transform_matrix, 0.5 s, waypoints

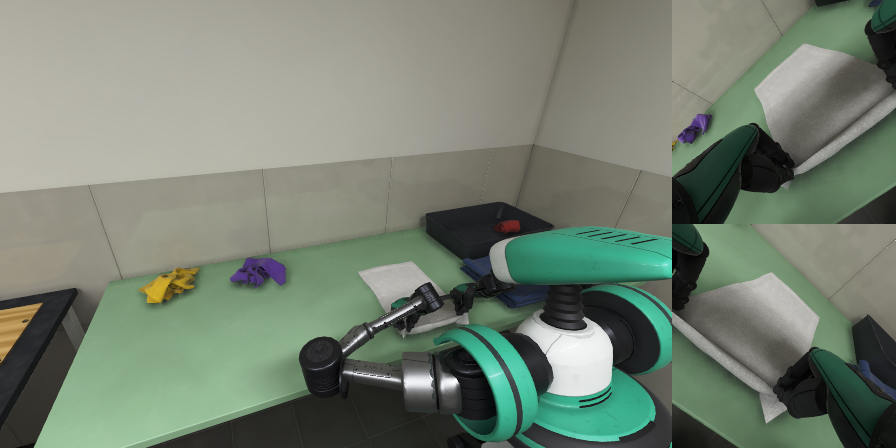R 425 -88 34, -3 0 -100, 100 8 -3, 0, tips 14 47 122, 21 49 125, 3 52 126, -13 47 121, -28 49 109. L 428 117 35, -3 1 -100, -100 6 3, 0, tips 14 -39 125, 22 -52 126, 2 -51 125, -13 -47 122, -28 -49 109. Base. Camera -198 594 774, 84 -31 -45, -34 -94 1
right matrix: -0.078 0.996 -0.035 0.425 0.997 0.078 0.000 -0.088 0.003 -0.035 -0.999 0.034; gripper: 0.000; thumb: 0.014 0.047 0.122; index: 0.021 0.049 0.125; middle: 0.003 0.052 0.126; ring: -0.013 0.047 0.121; little: -0.028 0.049 0.109
left matrix: -0.060 -0.998 -0.028 0.428 -0.998 0.060 0.007 0.117 -0.006 0.029 -1.000 0.035; gripper: 0.000; thumb: 0.014 -0.039 0.125; index: 0.022 -0.052 0.126; middle: 0.002 -0.051 0.125; ring: -0.013 -0.047 0.122; little: -0.028 -0.049 0.109
base: 0.000 0.000 0.000

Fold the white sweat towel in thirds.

right matrix: -0.078 0.996 -0.035 0.426 0.997 0.078 0.000 -0.088 0.003 -0.035 -0.999 0.034; thumb: 0.017 0.053 0.118; index: 0.021 0.050 0.124; middle: 0.004 0.054 0.123; ring: -0.013 0.058 0.122; little: -0.030 0.058 0.110
left matrix: -0.061 -0.998 -0.029 0.429 -0.998 0.060 0.008 0.116 -0.006 0.029 -1.000 0.035; thumb: 0.017 -0.055 0.117; index: 0.021 -0.049 0.124; middle: 0.003 -0.055 0.123; ring: -0.014 -0.058 0.123; little: -0.030 -0.058 0.110
